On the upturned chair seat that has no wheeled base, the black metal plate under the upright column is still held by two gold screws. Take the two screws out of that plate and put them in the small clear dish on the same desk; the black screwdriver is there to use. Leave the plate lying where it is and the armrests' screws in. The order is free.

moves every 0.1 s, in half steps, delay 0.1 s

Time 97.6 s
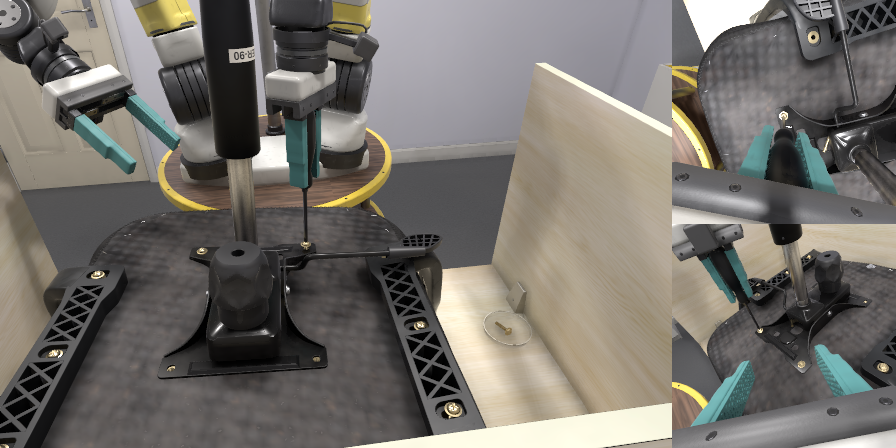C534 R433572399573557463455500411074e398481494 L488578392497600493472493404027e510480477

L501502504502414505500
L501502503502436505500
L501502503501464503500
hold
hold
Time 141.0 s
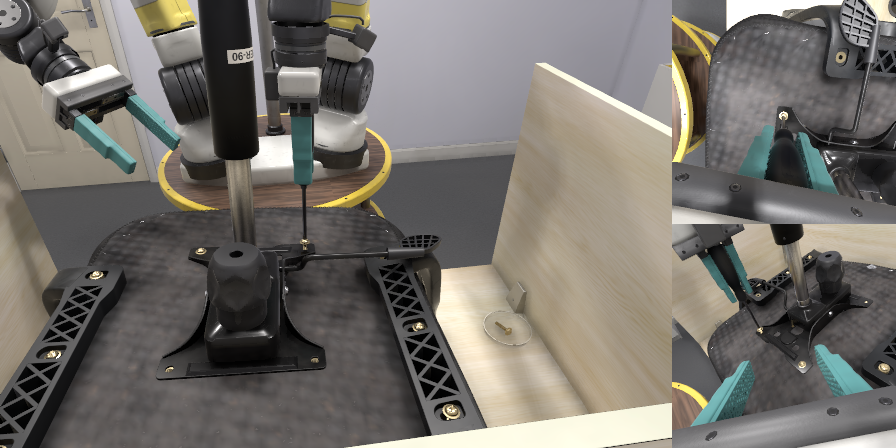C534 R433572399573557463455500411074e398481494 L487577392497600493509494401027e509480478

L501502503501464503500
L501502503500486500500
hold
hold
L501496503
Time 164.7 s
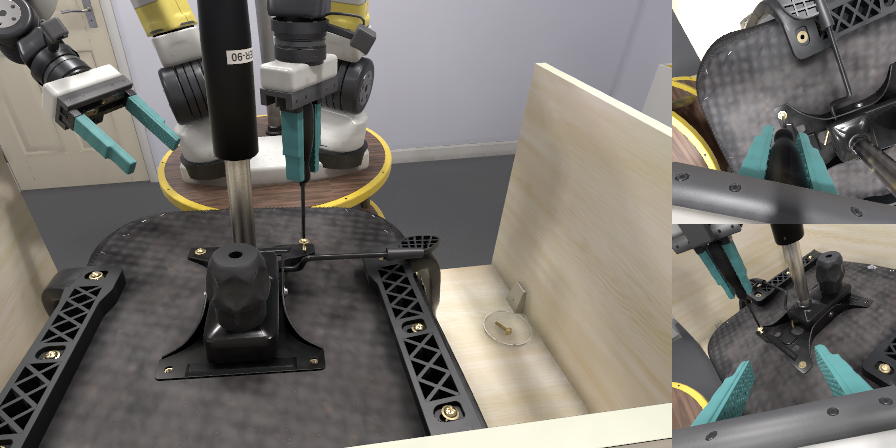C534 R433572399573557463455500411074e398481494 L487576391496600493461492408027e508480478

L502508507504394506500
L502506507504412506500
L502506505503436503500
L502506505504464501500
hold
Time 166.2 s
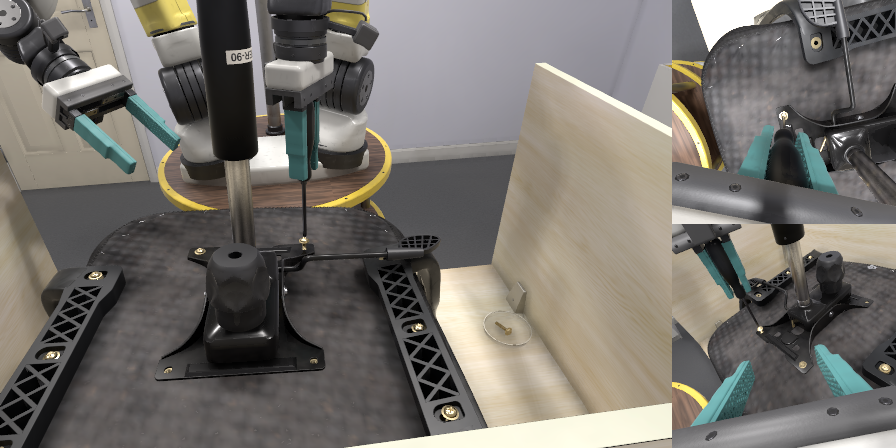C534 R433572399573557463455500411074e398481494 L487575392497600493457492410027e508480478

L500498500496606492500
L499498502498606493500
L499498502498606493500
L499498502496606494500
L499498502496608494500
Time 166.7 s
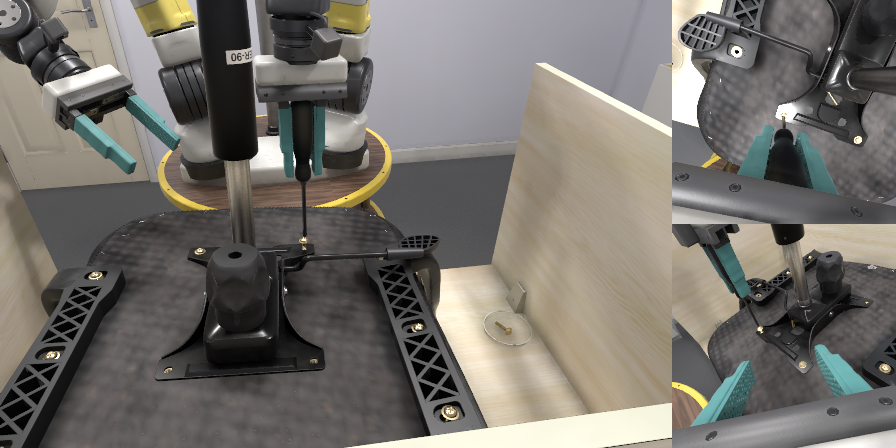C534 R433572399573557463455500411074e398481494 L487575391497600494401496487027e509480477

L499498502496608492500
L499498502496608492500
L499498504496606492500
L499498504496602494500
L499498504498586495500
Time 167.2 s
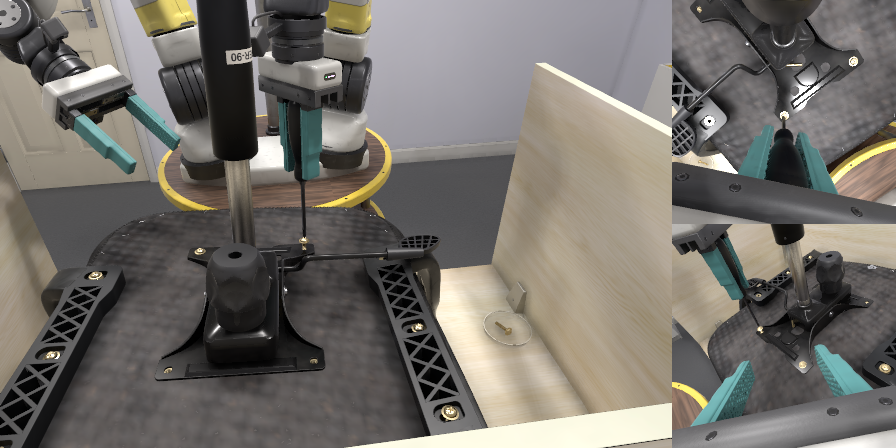C534 R433572399573557463455500411074e398481494 L487575392497600494436503577027e510480477

L501498504497564497500
L499498502499534497500
hold
L501500503500502500500
hold
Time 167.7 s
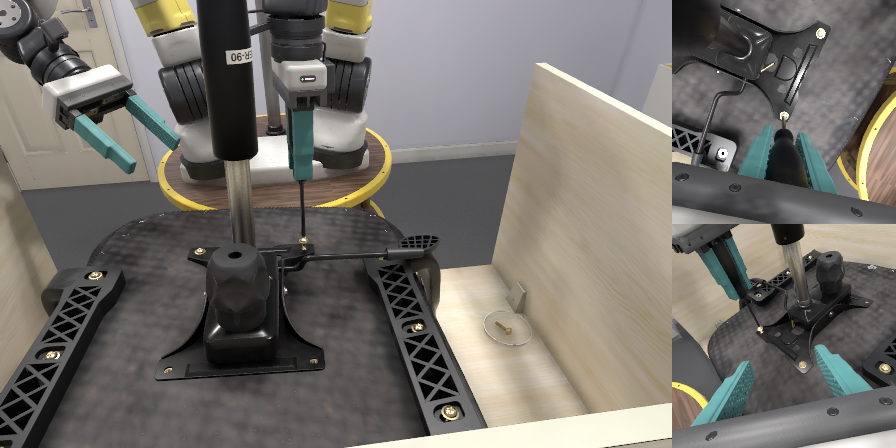C534 R433572399573557463455500411074e398481494 L486575392497600494471505596027e511480477

L501498503
L501498503500498500500
L501498503500490500500
L501500503499482502500
L501502503
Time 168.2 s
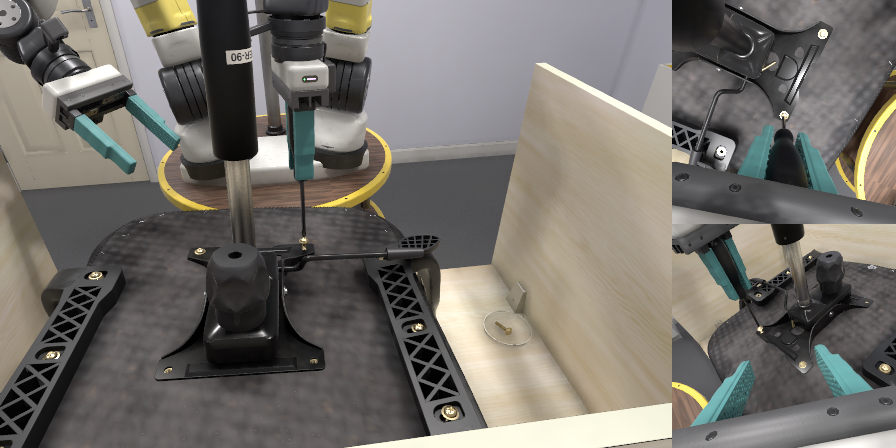C534 R433572399573557463455500411074e398481494 L486575392497600493466505594027e511480477

L501504503500496500500
L501506503
L501506503500496500500
L501502503499476502500
L502502501501452503500
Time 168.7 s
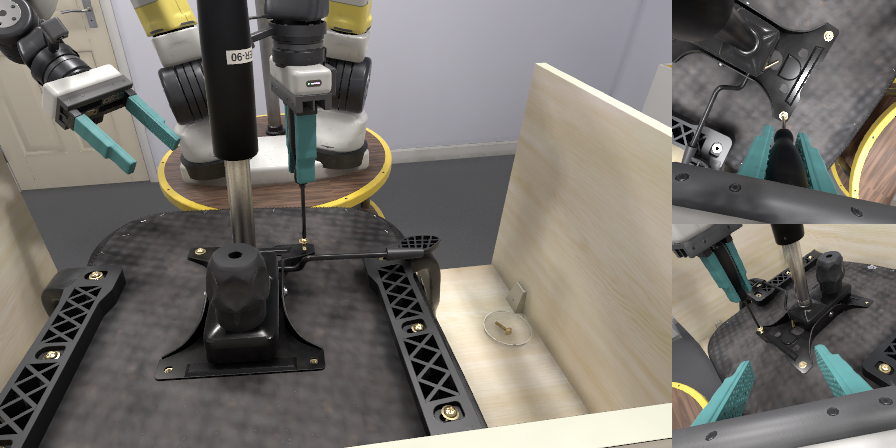C534 R433571399573557463455500411074e398481494 L487576392497600493460505591027e511480477

L502502501502426505500
L502502501502406505500
L502500501502398507500
L502500501502396507500
L504500501504396508500
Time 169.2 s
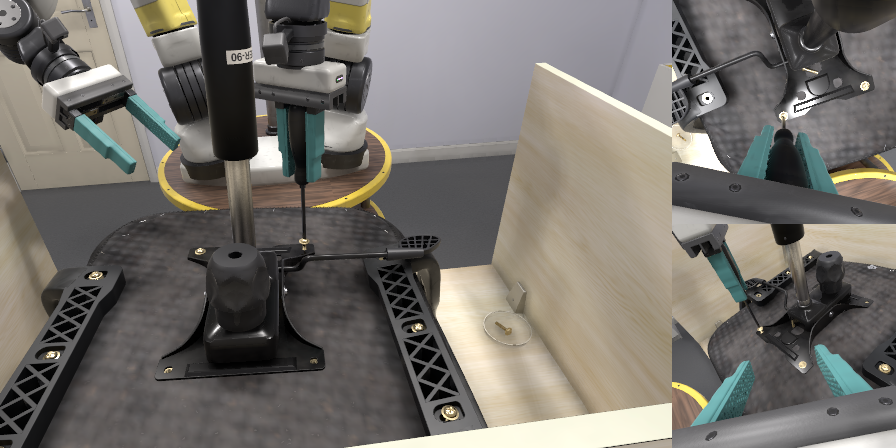C534 R433572399573557463455500411074e398481494 L487576391497600493407499536027e510480477

L503500503504396506500
L501500503504396506500
L501500503502396505500
L503500503502396507500
L503500503502396507500
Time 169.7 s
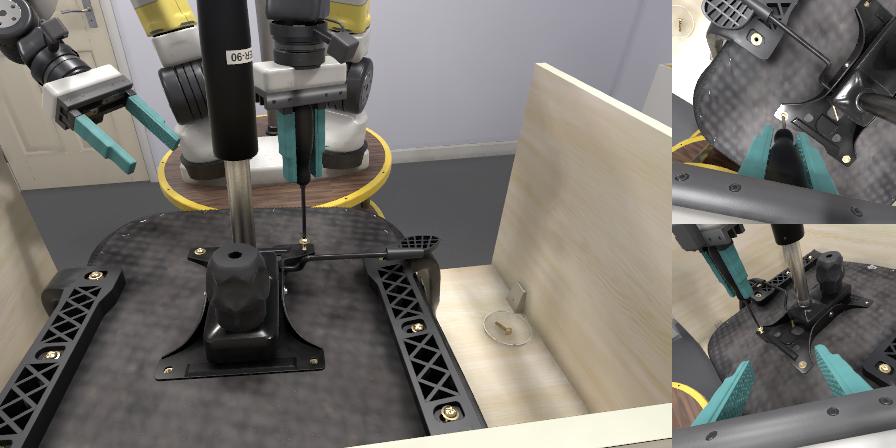C534 R433572399573557463455500411074e398481494 L487576391497600493418494443027e509480477

L501500503504396508500e487500500
L501500504504398506500
L501500504502398505500
L501500504502400507500
L501500504502416505500
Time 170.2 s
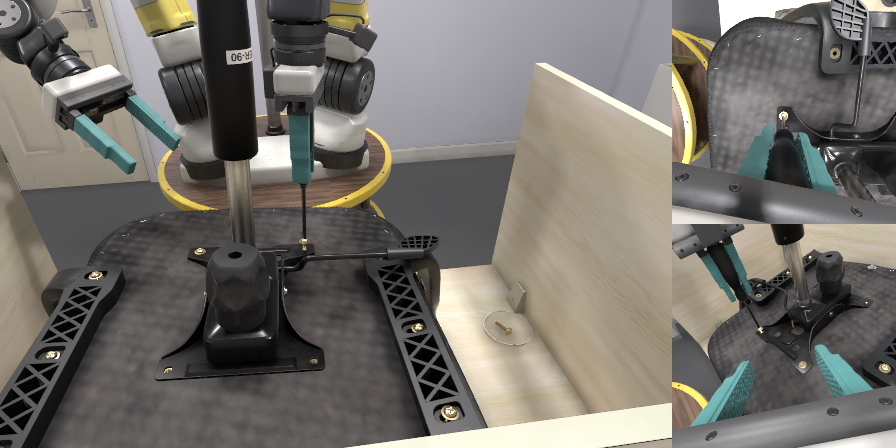C534 R433572399573557463455500411074e398481494 L487577392497600493501493400027e507480478

L501500503503438503500
L501500503501466503500
hold
hold
L499500502500500500500
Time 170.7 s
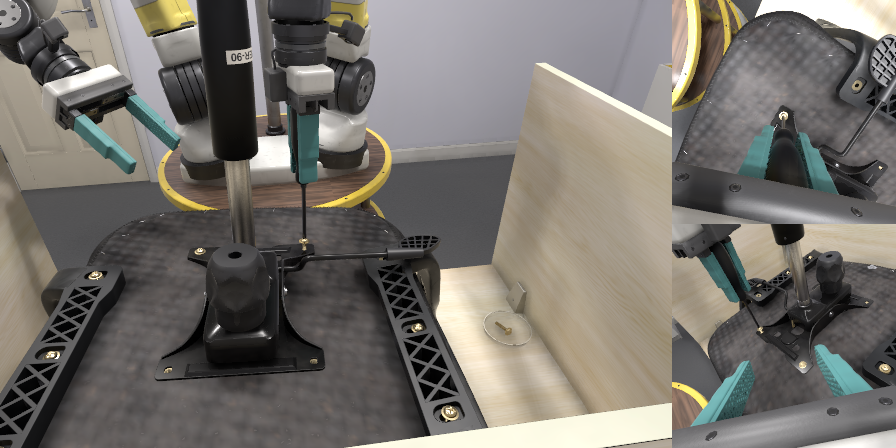C534 R433572399573557463455500411074e398481494 L487577392497600493539495408027e507480478

hold
hold
L503498503499500502500
L505494504501500504500
L505490504
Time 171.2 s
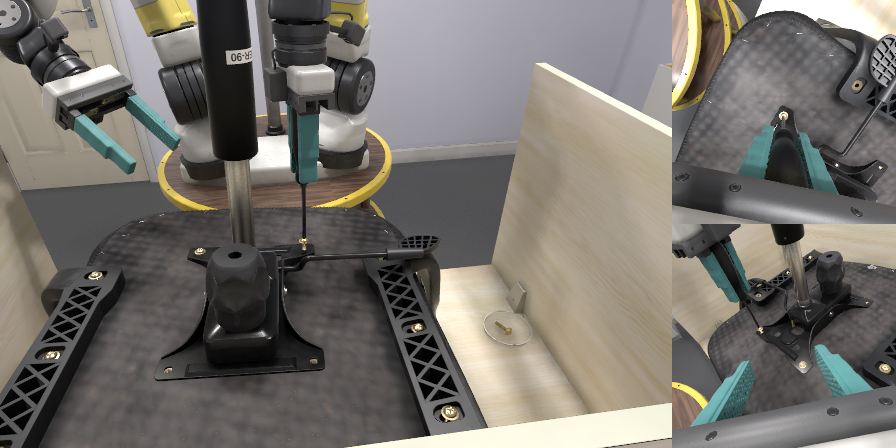C534 R433572399573557463455500411074e398481494 L487576392495600493539496408027e507480479

L503488503
L501486503
L501482503500502500500
L501482504498506499500
L498484506498512499500
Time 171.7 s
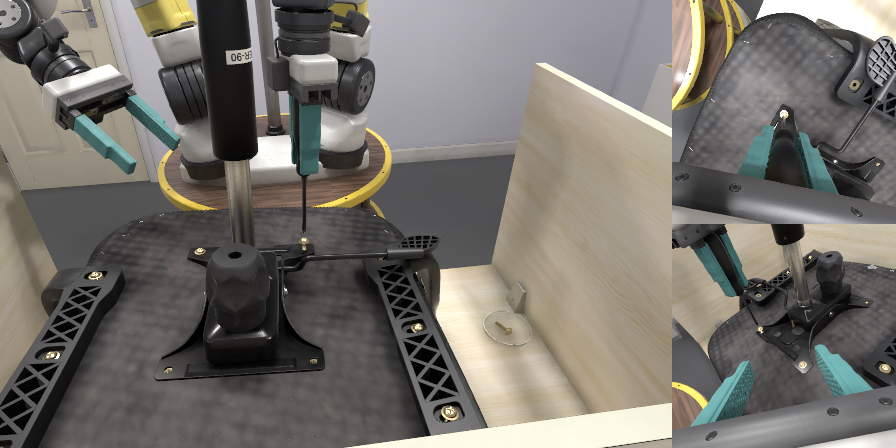C534 R433572399573557463455500411074e398481494 L488573392495600493538496408027e508479479

L483490513498522499500
L469494521499528497500
L459498526499532497500
L455500524499534497500
L452500521498536499500
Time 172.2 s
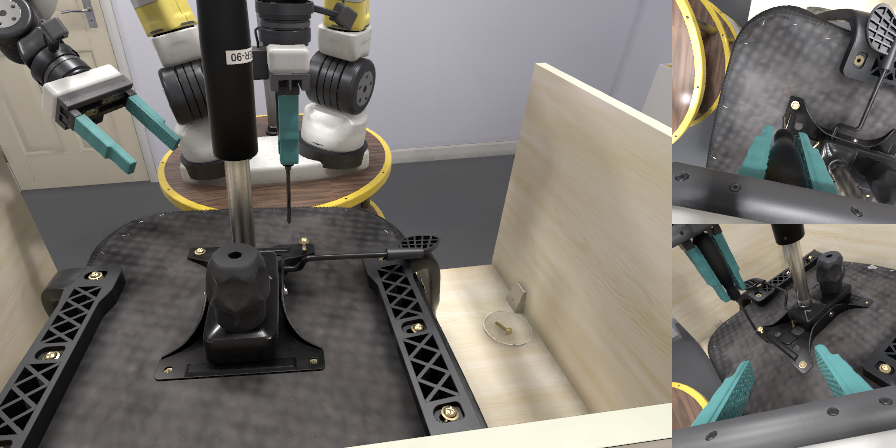C534 R433572399573557463455500411074e398481494 L481571396495600493515494401027e508479482

L453500517498536499500
L455498512499536497500
L456498505499536497500
L456498499498536499500
L458498493498536499500
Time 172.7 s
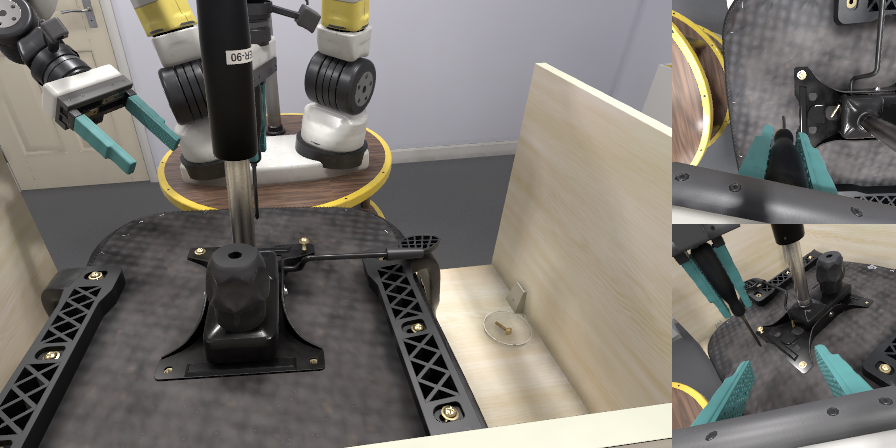C534 R433572399573557463455500411074e398481494 L467572399495600493477492403027e505479481

L458498487498536499500
L458498481497536497500
L458496475497536497500
L459496473498536499500
L463496472498532499500
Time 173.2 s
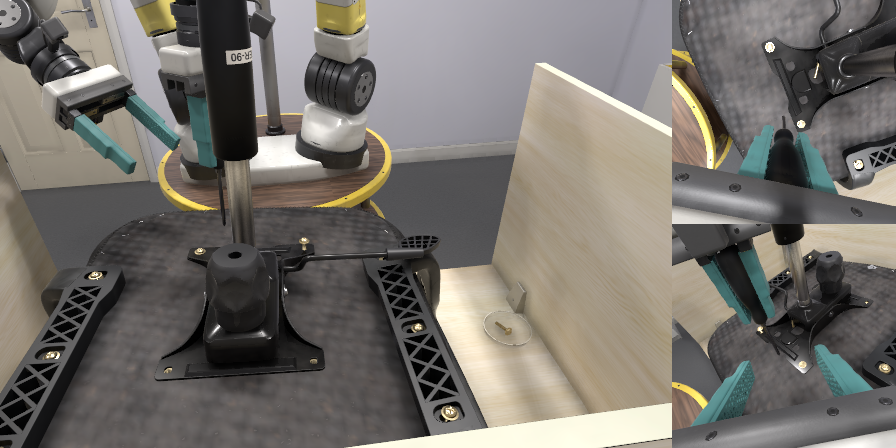C534 R433572399573557463455500411074e398481494 L456571394495600494448492415027e500480474

L469496474498526499500
L480498480498520499500
L488498487498518499500
L493498495496530499500
L498496499497548497500
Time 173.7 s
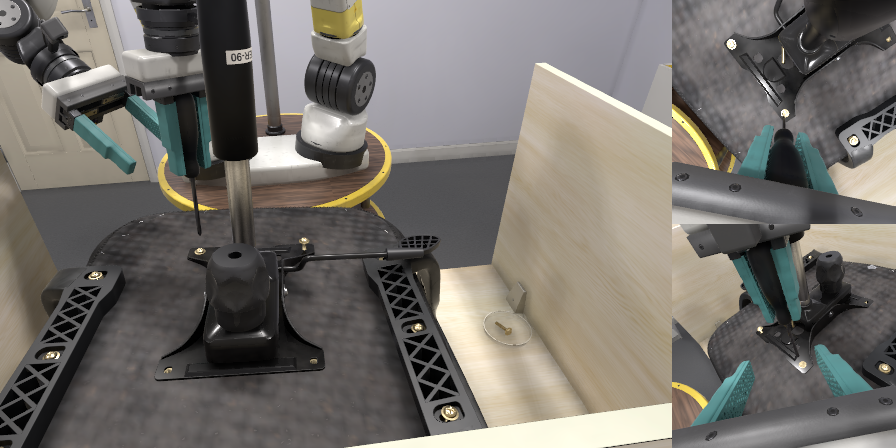C534 R433572399573557463455500411074e398481495 L449571388495600493427491432027e495483467

L502496501495570496500
L499498502496584494500
L499498502496590494500
L499498502496592494500
L501498503494594494500
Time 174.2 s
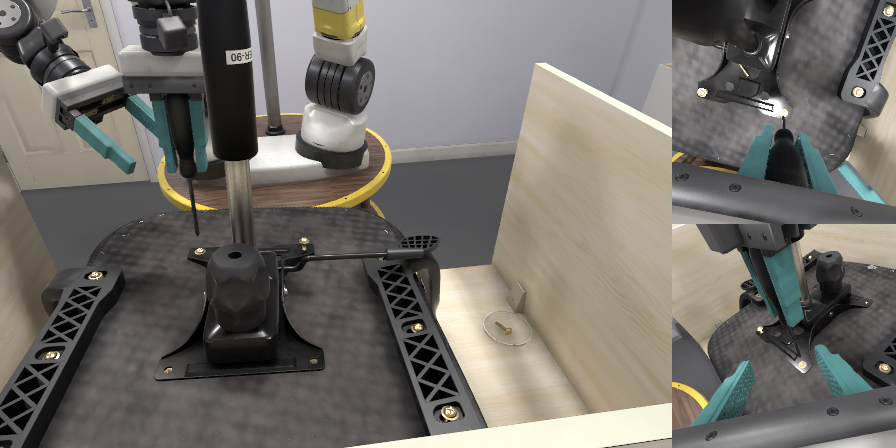C534 R433572399573557463455500411074e398481494 L449571387495600493400494494027e497483466

L501498503494594494500
L501498504496594494500
L499498502496592494500
L499498502494592494500
L501500504494590494500
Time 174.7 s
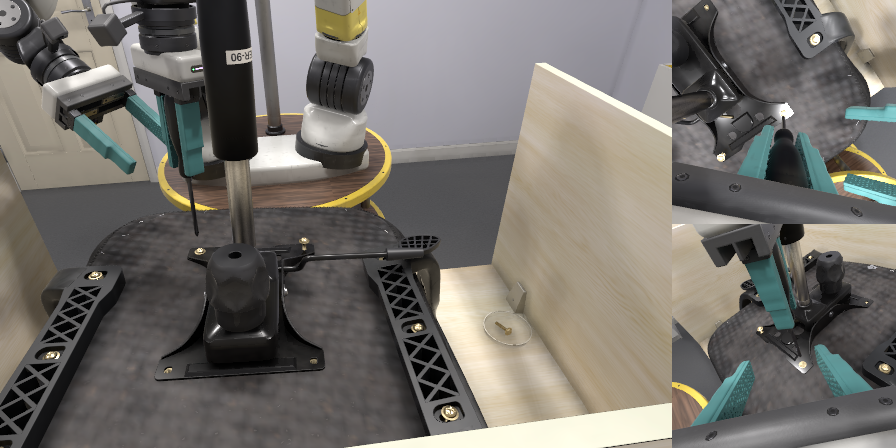C534 R433572399573557463455500411074e398481494 L448571387494600493432501573027e499484464

L502500505496578494500
L501500504498560495500
L499506502499534497500
L501514503
L501516503
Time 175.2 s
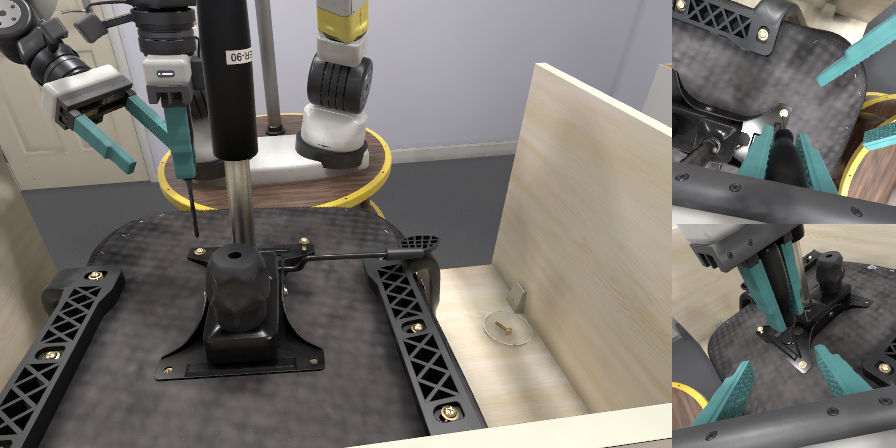C534 R433572399573557463455500411074e398481494 L448572387495600493479505598027e501484462

L500512500
hold
L501500503
hold
hold
L502502505
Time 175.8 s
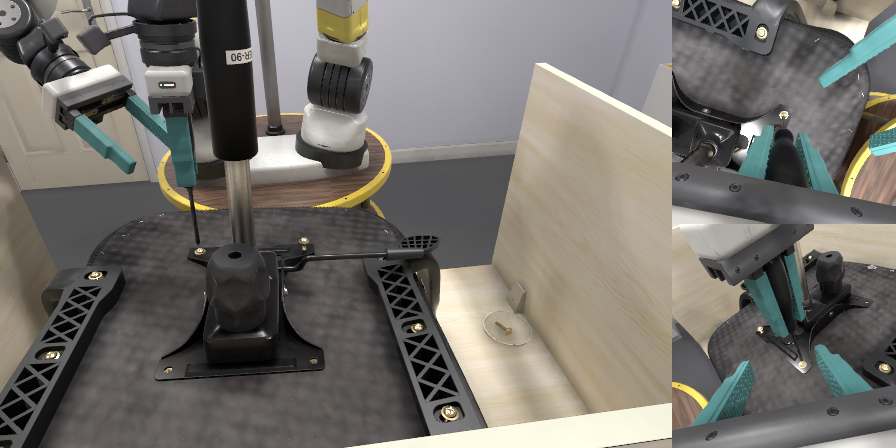C534 R433572399573557463455500411074e398481494 L448575387495600493479506598027e501485461

L504506506
L503508503
L502506501
L499508502
L501506503500496500500
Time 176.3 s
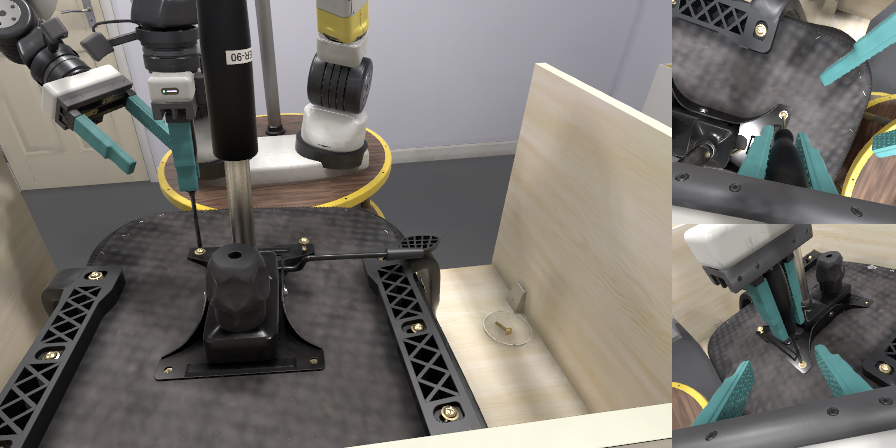C534 R433572399573557463455500411074e398481494 L448577387495600493479506598027e501485461

L501504503501478503500
L501500503503454503500
L504498501504426506500
L504498501506404506500
L504498501506396506500
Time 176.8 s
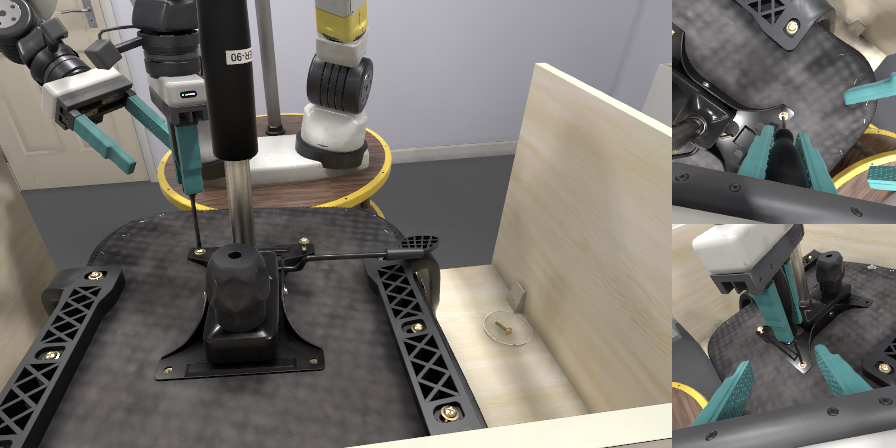C534 R433572399573557463455500411074e398481494 L448578387494600493440502580027e500485462

L502500501505396504500
L504500501504394506500
L504498501506394506500
L506498502506394506500
L504498501504396506500
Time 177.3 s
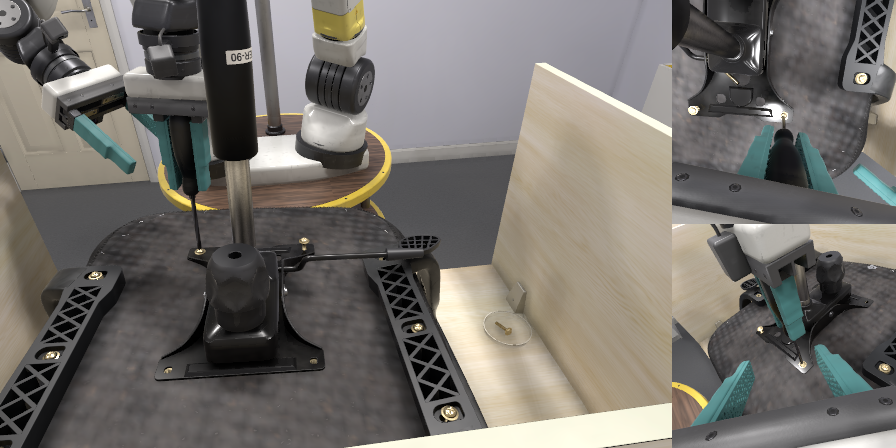C534 R433572399573557463455500411074e398481494 L448577387494600494400494493027e496484463

L503498503504396506500
L503498503504394506500
L503500503504394506500
L503500503504400506500
L503498503504416506500
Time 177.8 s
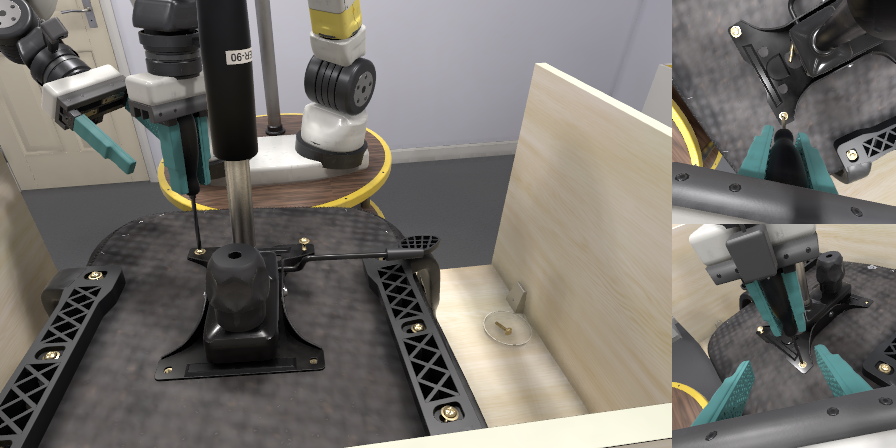C534 R433572399573557463455500411074e398481494 L448578387495600493451491413027e493483466

L503498503503438503500
L503498503502466501500
hold
hold
L501494503
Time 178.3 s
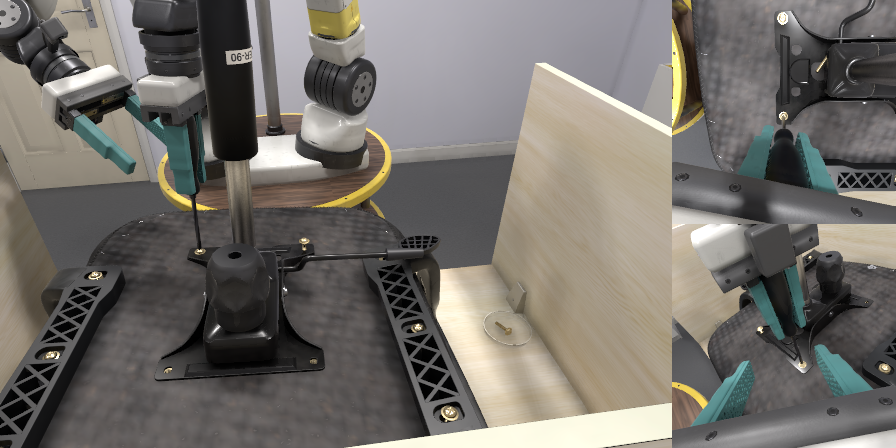C534 R433572399573557463455500411074e398481494 L449577387495600493488493401027e491483467

L501490504498504499500
L501490503499524497500
R501498503 L501494503497548497500
L502498501497574497500
L502496501496594494500
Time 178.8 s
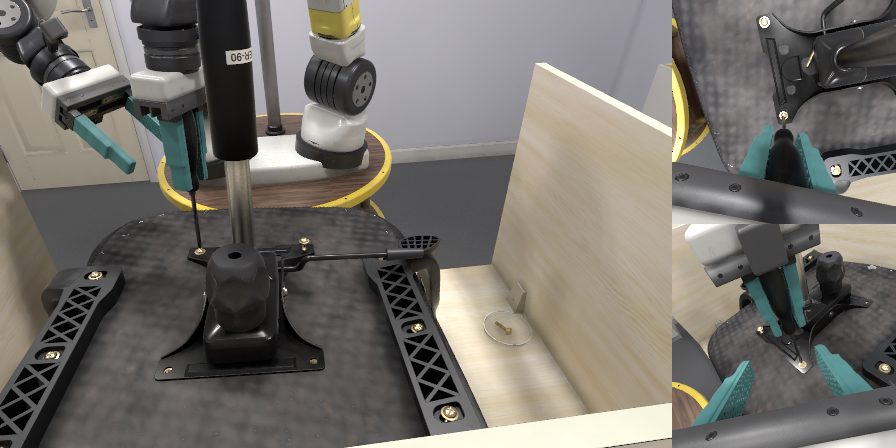C534 R433572399573557463455500411074e398481494 L448576387495600493463492408027e492483467

L502498501494604494500
L499498502494606494500
L499498502494606494500
L501498503496606492500
L501498503494606492500
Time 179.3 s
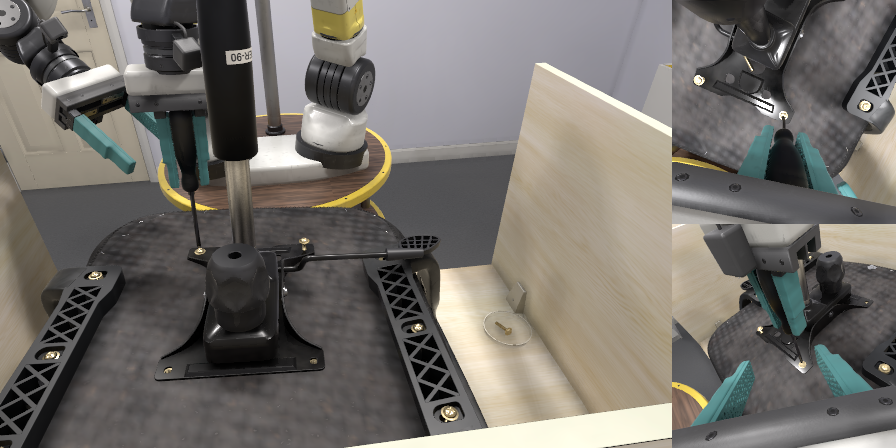C534 R433571399573557463455500411074e398481494 L448576387495600493402493480027e495484465

L501498503494606494500
L501498504494608494500
L501498504494608494500
L501498504494606492500
L501498504494606492500e505504493
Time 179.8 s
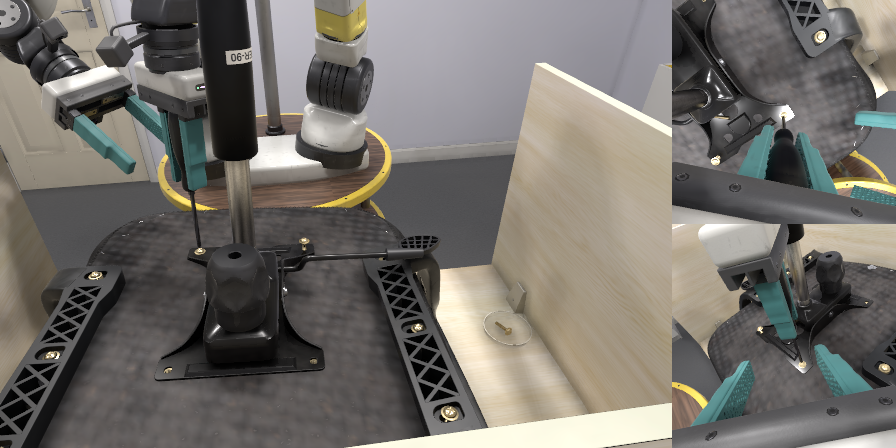C534 R433571399573557463455500411074e398481494 L448576387495600493431501572027e499484463

L501498504494608494500
L501498504496604494500
L501498503496584494500
L501498503495562496500
L501498503496534499500
